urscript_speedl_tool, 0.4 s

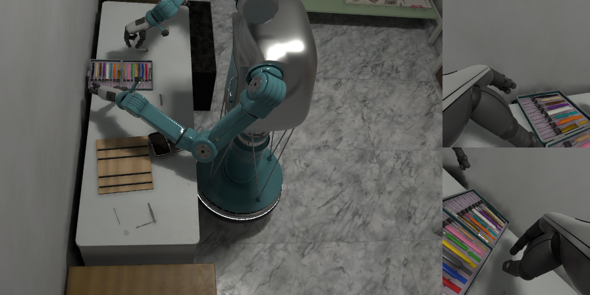R -190 1338 1409, -13 99 -1, -99 -14 -10, 5, tips 15 32 125, 16 61 125, 7 44 74. L -256 1355 1185, -9 61 79, 100 7 5, 96, tips 15 12 123, 21 -106 124, 4 -106 125. Base. Camera 1598, 10 82 57, 99 -13 0

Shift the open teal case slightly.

speedl(in_tool([0.000, 0.000, 0.000, 0.00, 0.00, 0.00]), a=5) # right
rq_move(240) # right
set_thumb([0.000, 0.000, 0.000]) # right
set_index([0.000, 0.000, 0.000]) # right
set_middle([0.000, 0.000, 0.000]) # right
speedl(in_tool([-0.031, -0.013, 0.095, 0.02, 0.07, 0.00]), a=5) # left
rq_move(0) # left
set_thumb([0.000, 0.000, 0.000]) # left
set_index([0.000, 0.000, 0.000]) # left
set_middle([0.000, 0.000, 0.000]) # left
set_base([0.000, 0.000, 0.000])
